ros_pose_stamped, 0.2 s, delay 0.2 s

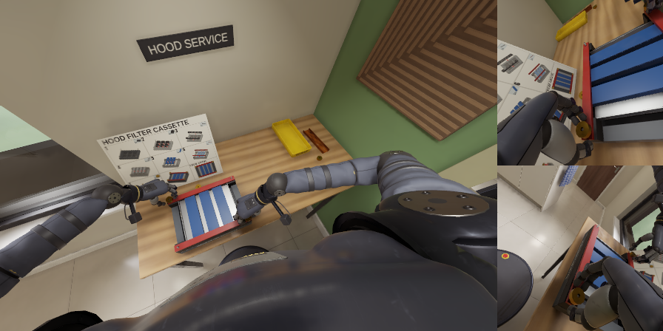R 279 -73 86, 0 0 -100, -5 100 -1, 31, tips 15 24 124, 24 70 125, 6 70 125, -10 40 66, -22 39 59. L 453 221 85, 0 1 -100, -47 88 1, 32, tips 15 -23 124, 23 -70 125, 6 -70 125, -10 -40 65, -22 -40 58. Base. Head -18 58. Camera 116 -21 747, 50 -16 -85, -31 -95 0
right_pose: {position: {x: 0.2792, y: -0.0734, z: 0.0860}, orientation: {x: -0.023, y: 1.000, z: -0.002, w: 0.002}}
right_gripper: {position: 0.0312}
right_thumb: {thumb_x: 0.0147, thumb_y: 0.0238, thumb_z: 0.1245}
right_index: {index_x: 0.0242, index_y: 0.0704, index_z: 0.1255}
right_middle: {middle_x: 0.0058, middle_y: 0.0697, middle_z: 0.1252}
right_ring: {ring_x: -0.0097, ring_y: 0.0404, ring_z: 0.0655}
right_little: {little_x: -0.0216, little_y: 0.0389, little_z: 0.0591}
left_pose: {position: {x: 0.4534, y: 0.2213, z: 0.0855}, orientation: {x: -0.242, y: 0.970, z: 0.006, w: 0.001}}
left_gripper: {position: 0.0323}
left_thumb: {thumb_x: 0.0154, thumb_y: -0.0231, thumb_z: 0.1239}
left_index: {index_x: 0.0233, index_y: -0.0704, index_z: 0.1253}
left_middle: {middle_x: 0.0064, middle_y: -0.0702, middle_z: 0.1253}
left_ring: {ring_x: -0.0096, ring_y: -0.0404, ring_z: 0.0654}
left_little: {little_x: -0.0218, little_y: -0.0398, little_z: 0.0579}
base: {forward: 0.0000, left: 0.0000, turn_left: 0.000}
head: {pan: -0.315, tilt: 1.013}

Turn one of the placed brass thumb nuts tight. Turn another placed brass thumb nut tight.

right_pose: {position: {x: 0.2804, y: -0.0727, z: 0.0859}, orientation: {x: -0.349, y: 0.937, z: 0.000, w: -0.001}}
right_gripper: {position: 0.0319}
right_thumb: {thumb_x: 0.0148, thumb_y: 0.0237, thumb_z: 0.1245}
right_index: {index_x: 0.0242, index_y: 0.0705, index_z: 0.1254}
right_middle: {middle_x: 0.0068, middle_y: 0.0707, middle_z: 0.1252}
right_ring: {ring_x: -0.0097, ring_y: 0.0404, ring_z: 0.0656}
right_little: {little_x: -0.0214, little_y: 0.0390, little_z: 0.0593}
left_pose: {position: {x: 0.4526, y: 0.2184, z: 0.0855}, orientation: {x: -0.543, y: 0.840, z: 0.005, w: 0.001}}
left_gripper: {position: 0.0321}
left_thumb: {thumb_x: 0.0155, thumb_y: -0.0228, thumb_z: 0.1239}
left_index: {index_x: 0.0233, index_y: -0.0705, index_z: 0.1253}
left_ring: {ring_x: -0.0096, ring_y: -0.0404, ring_z: 0.0659}
left_little: {little_x: -0.0214, little_y: -0.0392, little_z: 0.0592}
head: {pan: -0.318, tilt: 1.011}
